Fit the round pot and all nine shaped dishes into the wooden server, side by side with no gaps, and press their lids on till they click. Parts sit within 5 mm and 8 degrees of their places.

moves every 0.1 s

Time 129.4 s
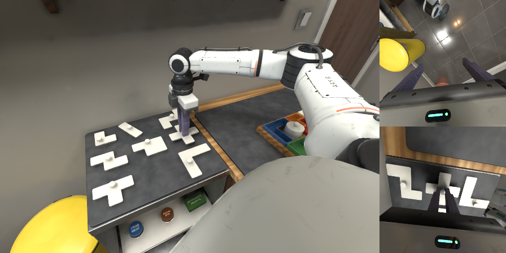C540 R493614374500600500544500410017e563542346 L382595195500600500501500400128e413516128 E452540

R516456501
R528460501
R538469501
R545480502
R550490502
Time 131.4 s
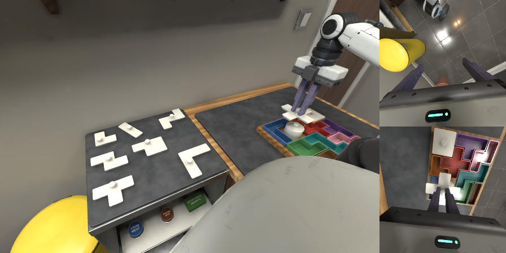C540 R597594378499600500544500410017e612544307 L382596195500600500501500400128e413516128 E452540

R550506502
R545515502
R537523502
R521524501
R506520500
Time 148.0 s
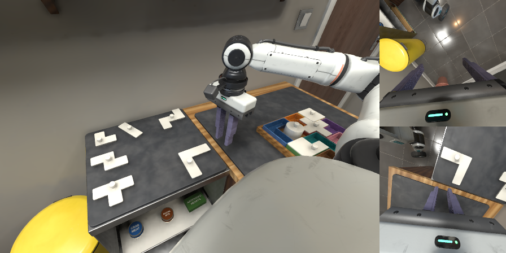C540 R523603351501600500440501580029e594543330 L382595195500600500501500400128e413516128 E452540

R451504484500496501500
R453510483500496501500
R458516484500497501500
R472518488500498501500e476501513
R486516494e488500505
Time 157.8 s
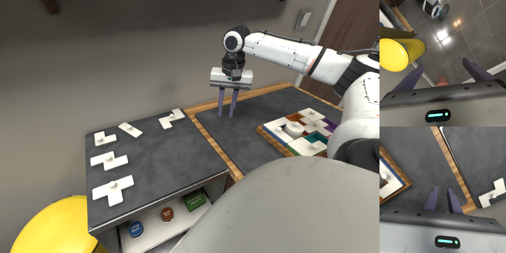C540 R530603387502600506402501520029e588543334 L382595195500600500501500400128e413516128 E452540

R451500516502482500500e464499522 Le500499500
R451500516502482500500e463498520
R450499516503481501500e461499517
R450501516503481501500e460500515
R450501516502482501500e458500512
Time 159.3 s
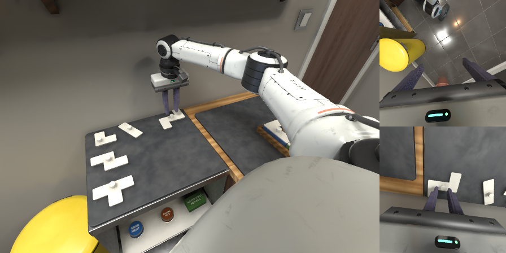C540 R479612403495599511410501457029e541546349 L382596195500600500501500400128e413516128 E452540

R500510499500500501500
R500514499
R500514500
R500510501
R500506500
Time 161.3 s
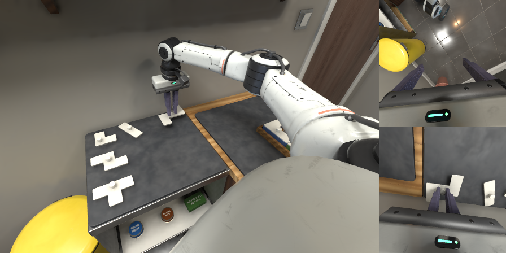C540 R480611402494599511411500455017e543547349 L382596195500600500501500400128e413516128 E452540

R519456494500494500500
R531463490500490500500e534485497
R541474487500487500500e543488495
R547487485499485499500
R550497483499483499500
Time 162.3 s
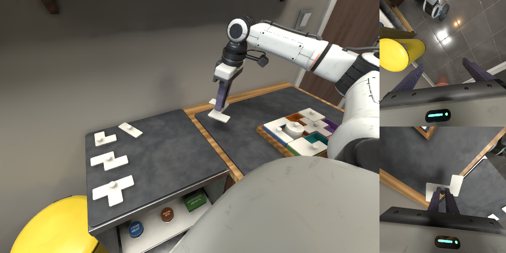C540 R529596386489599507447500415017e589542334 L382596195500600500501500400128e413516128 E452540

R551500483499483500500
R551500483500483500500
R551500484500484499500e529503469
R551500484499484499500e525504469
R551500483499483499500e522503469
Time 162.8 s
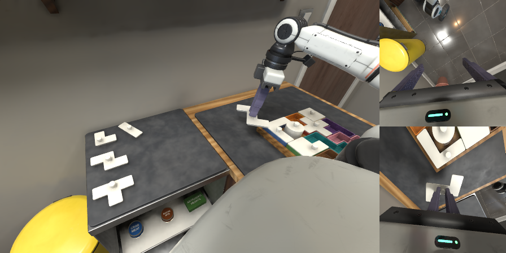C540 R558596377488599503477500403017e606543316 L382595195500600500501500400128e413516128 E452540

R551500483500483500500e518502469
R552500483500484500500e516505470
R552500484500484499500
R551501484500483499500
R551500483500483499500
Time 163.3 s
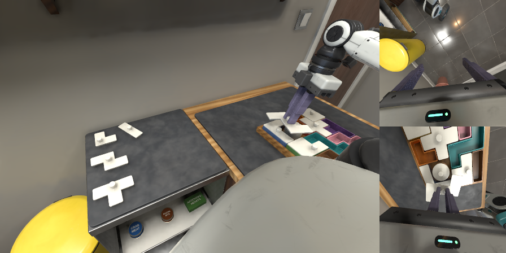C540 R586597368487599499509500400017e615545299 L382596195500600500501500400128e413516128 E452540

R551500483500484499500e509492477
R552500483500484499500e506489479
R551502484500483500500e505495482
R548509485500484500500
R543516486500486499500
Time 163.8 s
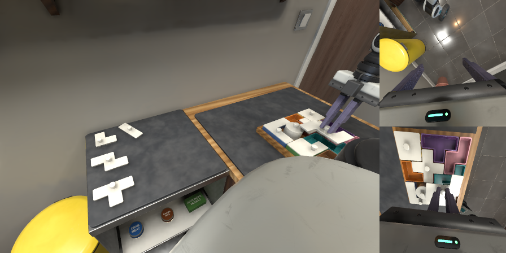C540 R614600359488599495538500408017e619543288 L382596195500600500501500400128e413516128 E452540

R526519492500492499500
R508519498500497499500
R500512500
hold
hold
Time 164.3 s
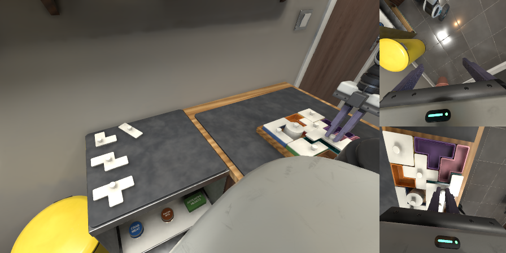C540 R618606357489599495543500410017e619544286 L382596195500600500501500400128e413516128 E452540

hold
R500504501
R500508501
R500508500
R500506500
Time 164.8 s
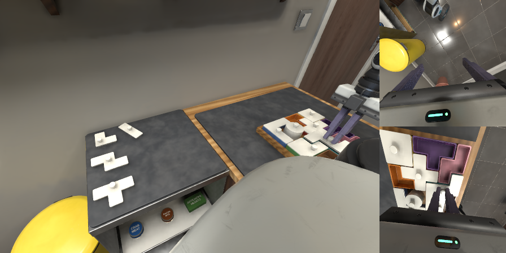C540 R618609358489599494543500410017e619545286 L382596195500600500501500400128e413516128 E452540

R500505500
R500505500
hold
R500502500
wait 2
R500508500
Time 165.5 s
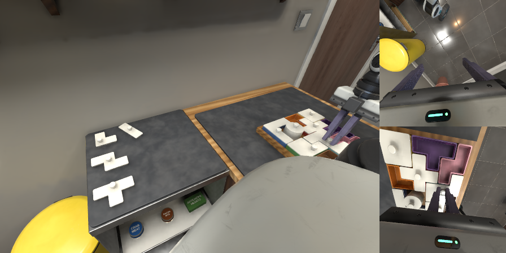C540 R618611358489599495543500410017e619546287 L382596195500600500501500400128e413516128 E452540

R500514500
R500514500
R500513500
R500508500
R500502500
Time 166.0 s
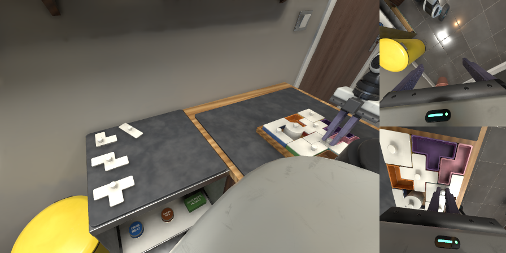C540 R618611358489599495543500410017e619546287 L382597195500600500501500400128e413516128 E452540

R500501500
hold
hold
R500501500500500500510
hold
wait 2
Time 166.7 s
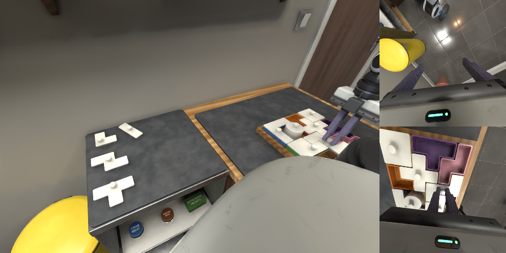C540 R618611358489599495543500410026e619546286 L382596195500600500501500400128e413516128 E452540

hold
hold
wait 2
R500489500500500500503
R497478501
R480476504
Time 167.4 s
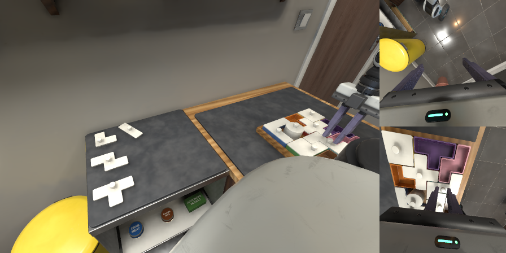C540 R617605358489599495543500410027e619543287 L382596195500600500501500400128e413516128 E452540

R462479507e499499508
R452487508500500499500
R449494507
R448498506
R448499504500500500500
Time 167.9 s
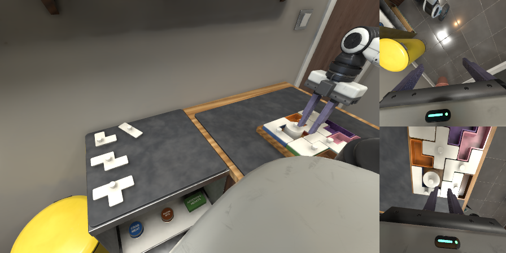C540 R592599362490599495543500410030e618543293 L382596195500600500501500400128e413516128 E452540

R447500503500500499500
R447500502
R448500500501500500500e491503523
R448500498
R448500497500500500500
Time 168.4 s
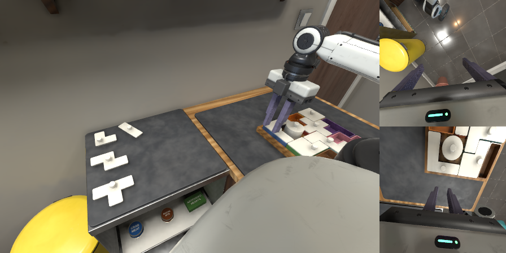C540 R563599362492600497543500410030e613542305 L382595195500600500501500400128e413516128 E452540

R448500496500500500500
R448500495
R448500493501499500500
R448500492
R449500491500500499500
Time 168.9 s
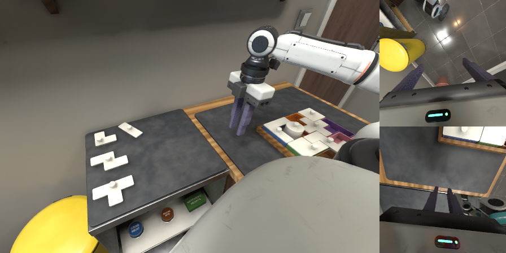C540 R534599359494600497544500410030e602542322 L382595195500600500501500400128e413516128 E452540

R449500489
R449500488500500500500
R450500487501500500500
R450500486
R450500484500500500500e458499524 Le500500500
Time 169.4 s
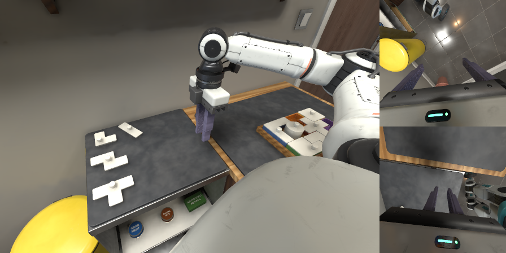C540 R506599352496600498543500410030e582543339 L382595195500600500501500400128e413516128 E452540

R451500483500500499500e455497521
R452499481
R452500480
R452501479501499500500
R453500478
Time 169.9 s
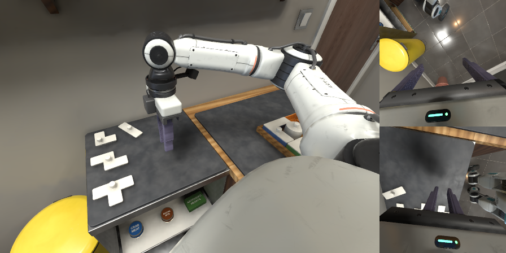C540 R476599339498600499544500410030e548543349 L382595195500600500501500400128e413515128 E452540

R453500476500500500500
R454500475500500500500e448497499
R455503475501500500500e451496496
R457508474501500500500
R461517475
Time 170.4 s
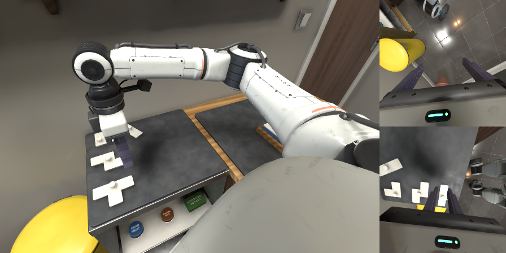C540 R453601327499600500544500410030e526543347 L382596195500600500501500400128e413516128 E452540

R467524478500500500500
R478524486
R490519493
R497511498
hold
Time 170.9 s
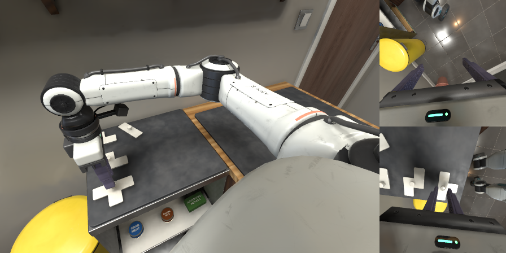C540 R443612320500600500544500410030e514548343 L382596195500600500501500400128e413516128 E452540

hold
hold
R501504500
R501510500
R500515500
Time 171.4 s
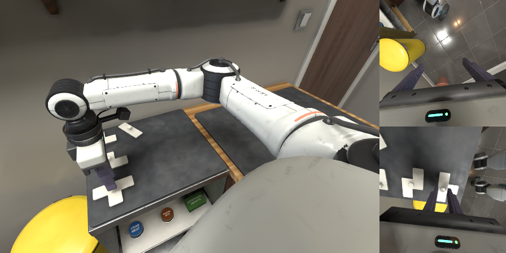C540 R443615320499600500544500410030e515549343 L382596195500600500501500400128e413516128 E452540

R500516500
R500512500
R500507500
hold
hold
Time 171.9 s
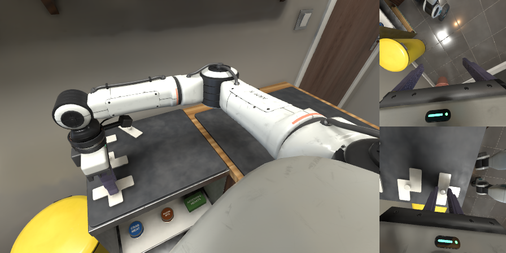C540 R443619320499600500544500410030e515552343 L382596195500600500501500400128e413516128 E452540

hold
R500500500500500500471
hold
hold
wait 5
R501489501e500491501
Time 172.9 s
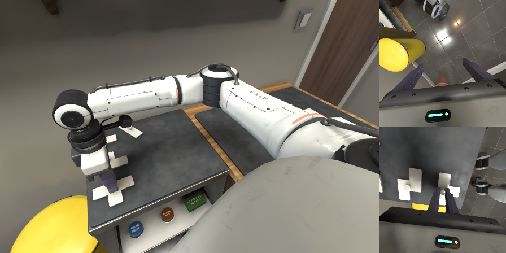C540 R443619320499600500544500410016e515552343 L382596195500600500501500400128e413516128 E452540

R503476502
R511464505500503500500
R520458509500506499500
R530463515500508499500
R539473519500510499500
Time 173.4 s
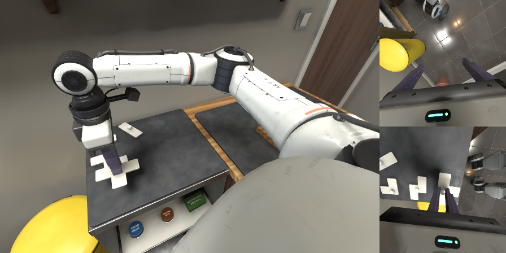C540 R452601324499600500536500407016e523543346 L382595195500600500501500400128e413516128 E452540

R545485522500511500500
R547494523499512500500e549497505
R548499522499512499500e552499502
R549500522500512499500e552501498
R549500521500512499500e551501494
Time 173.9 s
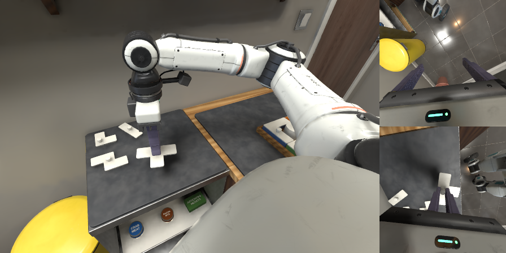C540 R478597336499600500515500401016e552542348 L382596195500600500501500400128e413516128 E452540

R549500521500512499500e549501490
R549500520500512499500e549500486
R549500520500512499500
R549500519500511499500
R550500519500511499500
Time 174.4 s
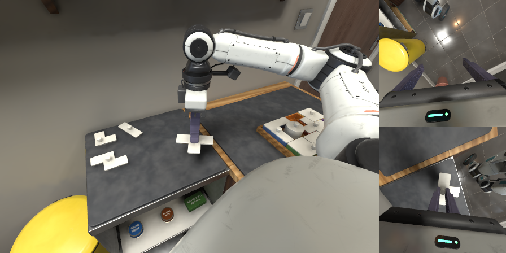C540 R505597348499600500492500400016e579542340 L382595195500600500501500400128e413516128 E452540

R550500518500512499500
R550500517500512500500
R550500517500511500500
R550500517500511499500
R550500516500511499500
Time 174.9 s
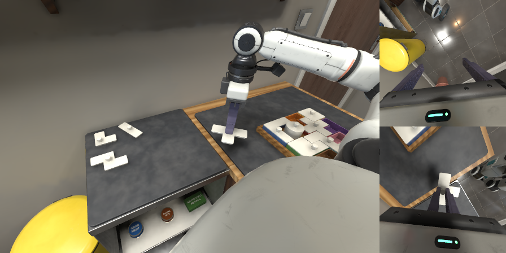C540 R533597358499600500470500405016e600542324 L382595195500600500501500400128e413516128 E452540

R551499516500511499500
R551499515500512499500e520502474
R551500514500512499500e518504476
R551500514501511500500e514503477
R551500513501511499500
